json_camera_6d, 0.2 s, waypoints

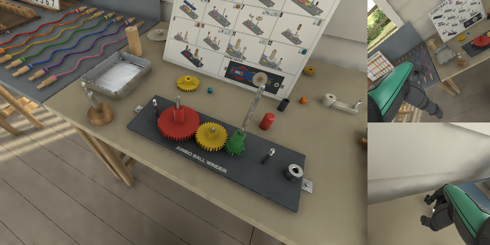R 562 -151 467, -12 32 94, 94 -26 21, 18, tips 15 24 124, 15 70 125, 6 44 74, -10 40 66, -22 39 60. L -448 -130 165, 9 64 76, -44 72 -55, 96, tips 15 12 123, 21 -106 124, 4 -106 125, -13 -107 122, -28 -104 102. Base. Head 0 34. Camera 356, 0 -61 -79
{"right": {"position": [0.562, -0.151, 0.467], "rotation": [-0.310, -0.912, 0.267, 0.943, -0.258, 0.211], "gripper": 0.018, "thumb": [0.015, 0.024, 0.124], "index": [0.015, 0.070, 0.125], "middle": [0.006, 0.044, 0.074], "ring": [-0.010, 0.040, 0.066], "little": [-0.022, 0.039, 0.060]}, "left": {"position": [-0.448, -0.130, 0.165], "rotation": [0.896, 0.285, -0.342, -0.436, 0.715, -0.546], "gripper": 0.096, "thumb": [0.015, 0.012, 0.123], "index": [0.021, -0.106, 0.124], "middle": [0.004, -0.106, 0.125], "ring": [-0.013, -0.107, 0.122], "little": [-0.028, -0.104, 0.102]}, "base": [0.000, 0.000, 0.000], "head": [0.001, 0.601]}

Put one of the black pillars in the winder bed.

{"right": {"position": [0.593, -0.158, 0.478], "rotation": [-0.162, -0.940, 0.301, 0.985, -0.135, 0.108], "gripper": 0.018, "thumb": [0.016, 0.024, 0.124], "index": [0.015, 0.070, 0.125], "middle": [0.006, 0.043, 0.074], "ring": [-0.010, 0.040, 0.066], "little": [-0.021, 0.040, 0.059]}, "left": {"position": [-0.448, -0.130, 0.165], "rotation": [0.895, 0.285, -0.342, -0.436, 0.715, -0.546], "gripper": 0.096, "thumb": [0.015, 0.012, 0.123], "index": [0.021, -0.106, 0.124], "middle": [0.004, -0.106, 0.125], "ring": [-0.013, -0.107, 0.122], "little": [-0.028, -0.104, 0.102]}, "base": [0.000, 0.000, 0.000], "head": [0.000, 0.601]}
